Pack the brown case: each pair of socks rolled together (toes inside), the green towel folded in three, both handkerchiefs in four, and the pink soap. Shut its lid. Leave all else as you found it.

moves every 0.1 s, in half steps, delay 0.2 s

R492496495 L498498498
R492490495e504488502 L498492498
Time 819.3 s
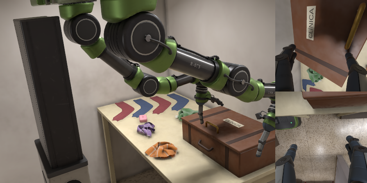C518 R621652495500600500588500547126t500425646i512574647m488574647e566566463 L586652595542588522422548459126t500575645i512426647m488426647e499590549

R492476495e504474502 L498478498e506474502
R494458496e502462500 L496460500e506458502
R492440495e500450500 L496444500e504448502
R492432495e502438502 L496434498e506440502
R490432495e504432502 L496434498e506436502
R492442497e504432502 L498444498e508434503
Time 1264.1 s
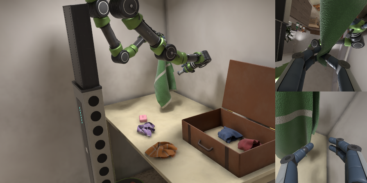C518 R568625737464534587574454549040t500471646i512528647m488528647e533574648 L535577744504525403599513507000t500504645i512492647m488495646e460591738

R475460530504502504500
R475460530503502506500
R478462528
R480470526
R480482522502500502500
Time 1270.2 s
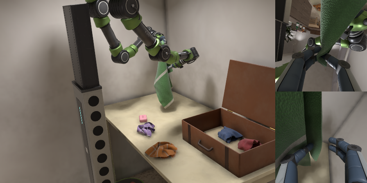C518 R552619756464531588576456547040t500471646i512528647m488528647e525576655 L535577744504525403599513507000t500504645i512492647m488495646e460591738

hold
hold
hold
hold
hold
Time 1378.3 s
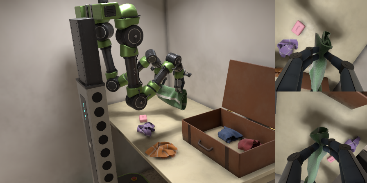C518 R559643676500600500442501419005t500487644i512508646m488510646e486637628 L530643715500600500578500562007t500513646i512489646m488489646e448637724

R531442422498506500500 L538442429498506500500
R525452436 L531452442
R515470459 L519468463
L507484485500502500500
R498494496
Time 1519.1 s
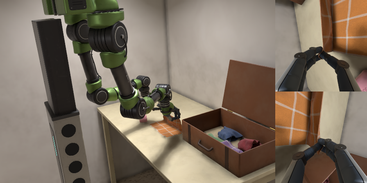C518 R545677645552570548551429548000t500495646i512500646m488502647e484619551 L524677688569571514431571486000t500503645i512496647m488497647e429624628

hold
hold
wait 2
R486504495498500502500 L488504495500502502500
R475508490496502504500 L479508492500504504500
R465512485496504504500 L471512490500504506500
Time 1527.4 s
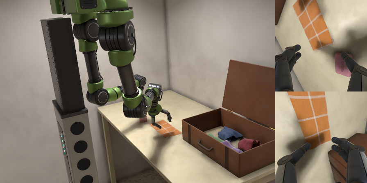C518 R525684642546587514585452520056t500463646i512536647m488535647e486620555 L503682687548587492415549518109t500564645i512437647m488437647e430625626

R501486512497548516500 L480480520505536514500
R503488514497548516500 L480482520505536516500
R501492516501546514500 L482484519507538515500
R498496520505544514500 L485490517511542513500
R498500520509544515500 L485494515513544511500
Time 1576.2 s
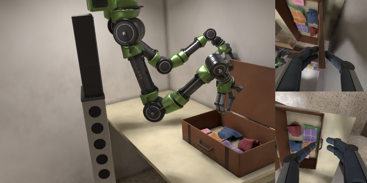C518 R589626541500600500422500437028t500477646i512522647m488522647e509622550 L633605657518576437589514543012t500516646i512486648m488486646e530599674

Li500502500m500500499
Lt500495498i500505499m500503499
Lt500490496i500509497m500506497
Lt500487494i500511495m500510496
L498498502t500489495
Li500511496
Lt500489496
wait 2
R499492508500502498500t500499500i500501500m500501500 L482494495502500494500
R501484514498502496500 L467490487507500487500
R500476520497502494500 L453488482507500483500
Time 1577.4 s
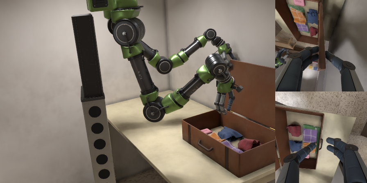C518 R589626541500600500422500437028t500477646i512522647m488522647e509622550 L633605657518576437589514543009t500514645i512488647m488488646e530599674

R500472522495502494500 L448488480510500481500
R500472522495502494500 L448490480510500479500
R502474522497504494500 L448492480510500479500
R502474524497504494500 L448494480508500479500
R502474524497504494500 L448496480508500481500
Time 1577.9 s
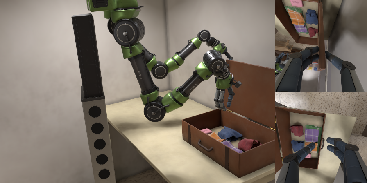C518 R590622544504600497421501438030t500476646i512523647m488523647e510622551 L625604653528577442590500543009t500515645i512488647m488489646e520608670

R502474522495502494500 L448498480510502481500
R502474522497502494500 L448498478510502481500
R502474522497502494500 L448500480510500479500
R502474524497502494500 L448502480508500479500
R502472522495504494500 L448504480508500479500
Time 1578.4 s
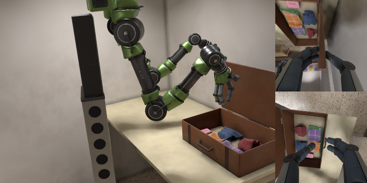C518 R591617549508600494420503440030t500476646i512523647m488523647e511622553 L615603648538576447589484542009t500515645i512488647m488489646e507616667

R502472522495504494500 L448506480510500481500
R502474522495504494500 L448508480510500481500
R502474524497502494500 L448508480510500481500
R502474524497502494500 L450510480508502479500
R502474524497502494500 L450512480510502479500
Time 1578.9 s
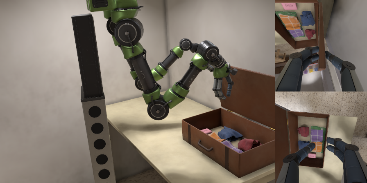C518 R592612553512599490419504442030t500476646i512523647m488523647e513621554 L606605644549573452586469541009t500515645i512488647m488489646e492621665

R500474522495504494500 L450514480510500479500
R500474522495504494500 L450516480510500479500
R502472522497504494500 L451516480508500481500
R502474522497502494500 L451518482508500481500
R502474522497502494500 L451520482508500481500
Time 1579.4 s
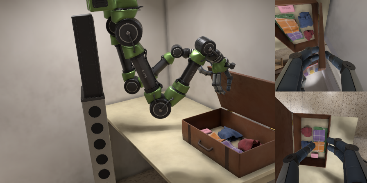C518 R593607558516598487418506443030t500476646i512523647m488523647e516620557 L596608640559568457580454538009t500515645i512488647m488489646e475625664

R502474522495502494500 L451522482510500479500
R502474522495502494500 L453524482510500479500
R504472524495504494500 L455524482510500481500
R515472535494504500500 L467516487505502486500
R530472549493506507500 L480508494503502492500
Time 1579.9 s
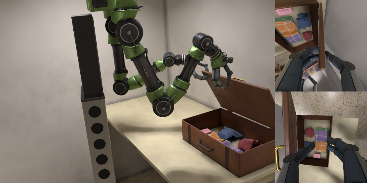C518 R594602562520597484417508444030t500476646i512523647m488523647e519619559 L588613635568562462573441535009t500514645i512488647m488489646e458625667

R543472558491506513500
R549472560491506515500 L496498502500500498500
R549470560491506515500
R547472562491506515500
R545484564491504515500
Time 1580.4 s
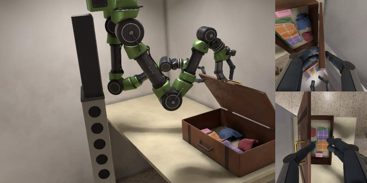C518 R602597572513597478415499448030t500476646i512523647m488523647e533613567 L585615634571560463570437533009t500514645i512487647m488489646e455624668

R543498566491504515500
R541510568491504515500
R539514567491504515500
R539516567491504515500
R535514565491504515500
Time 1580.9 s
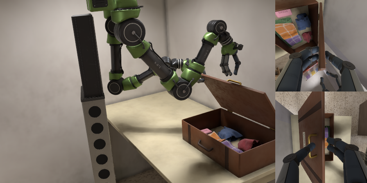C518 R611595584501596471414486451030t500476646i512523647m488523647e543605576 L585615634571560463570437533009t500514645i512488647m488489646e455624668

R524510548
hold
hold
R498498502
hold
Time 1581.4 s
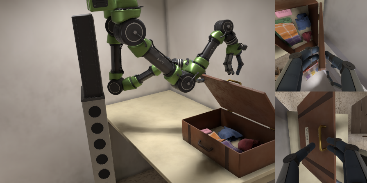C518 R616598595492594466414476454030t500476646i512523647m488523647e546600581 L585615634571560463570437533009t500514645i512488647m488489646e455624668

hold
R499516494498500506500t500502499i500498499m500498499
R499532490495500512500t500508497i500494498m500494498
R499546486493500515500t500502500i500498500m500498500
R499546484491500515500t500506498i500495499m500495499
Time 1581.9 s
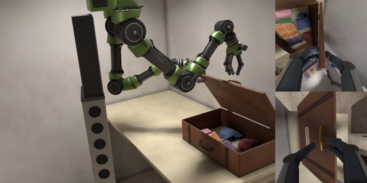C518 R617600594490593465415474454025t500479645i512521646m488521646e546600581 L585615634571560463570437533009t500514645i512488647m488489646e455624668

R497540486493500511500t500500501i500499501m500499501
R497530490t500504499i500497499m500497499
R495522492t500497502i500501501m500501501
R493518491t500504499i500497499m500496499
R493518491t500498501i500501501m500501501
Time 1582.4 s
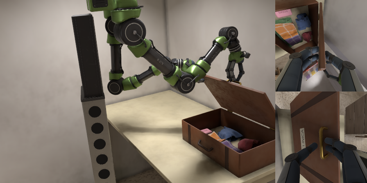C518 R617607591483591462417466456018t500483644i512517646m488518646e546601580 L585615634571560463570437533009t500514645i512487647m488489646e455624668

R493516491
R494512496
hold
hold
hold
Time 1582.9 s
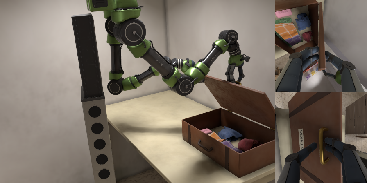C518 R616611590483591461417466456020t500481645i512518647m488518647e544603579 L585615634571560463570437533009t500514645i512488647m488489646e455624668

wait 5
Rt500505500i500495500m500495500
hold
Rt500505500i500495500m500494500
Rt500505500i500495500m500494500
Rt500505500i500495500m500494500
Rt500505500i500495500m500494500
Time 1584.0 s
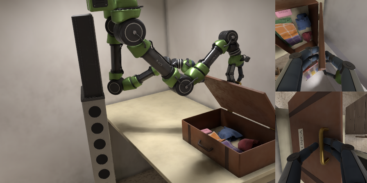C518 R616611590483591461417466456010t500486645i512513647m488513647e544603578 L585615634571560463570437533009t500514645i512488647m488489646e455624668

Rt500505500i500494500m500494500
Rt500505500i500499499
Rt500502499i500497498m500498499
Rt500507496i500492496m500494497
Rt500509495i500489496m500493496
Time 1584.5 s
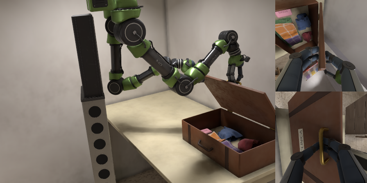C518 R616611590483591461417466456000t500493646i512509648m488506647e544603578 L585615634571560463570437533009t500514645i512488647m488489646e455624668

R496496502t500506497i500492497m500495498
Rt500508496i500491496m500494497
Rt500510495i500490496m500493497
Rt500512494i500488495m500492496
Rt500513493i500487494m500491495
R496494502t500515491i500486493m500489494
R496492502t500516491i500485493m500489494
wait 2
Lt500494498i500506498m500504499
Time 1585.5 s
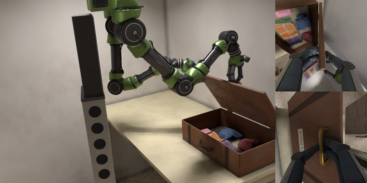C518 R616612590483591462417466456000t500495643i512506646m488501644e543603578 L585614634571560463570437533009t500515645i512488647m488489646e455624668

Lt500499500i500500501m500500501
Lt500501500i500498500m500498500
Lt500503500i500497500m500497500
Lt500503499i500496499m500496499
Lt500508500i500491500m500491500
Rt500516491 Lt500512500i500487500m500487500
Lt500509500
Lt500505500m500493500
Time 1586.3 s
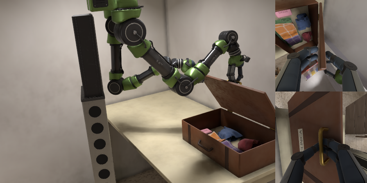C518 R616611590483591462417466456000t500495643i512506646m488501644e543603578 L585614634571560463570437533024t500522645i512480647m488481646e454624668

hold
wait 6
L494498498
hold
hold
hold
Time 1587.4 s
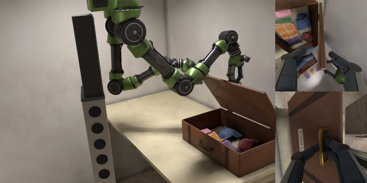C518 R616611590483591462417466456000t500495643i512506646m488501644e543603578 L585614634571560463570437533040t500529645i512472647m488472646e454624668

hold
L489494515t500505500i500495499m500495500
L481490531
L474488544i500496500
L470486550t500502500
L465486561
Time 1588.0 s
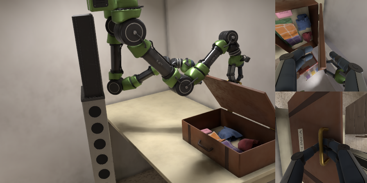C518 R616611590483591462417466456000t500495643i512506646m488501644e543603578 L584614637571560463570437533047t500533645i512468646m488468646e452624668

L460482573
L455480583
L455480583
L465484561
hold
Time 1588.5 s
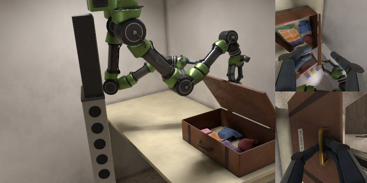C518 R616611590483591462417466456000t500495643i512506646m488501644e543603578 L577611651571560462570437533050t500534645i512467647m488468646e444622665

hold
hold
hold
hold
R488496499500498498500
R478500494502498496500
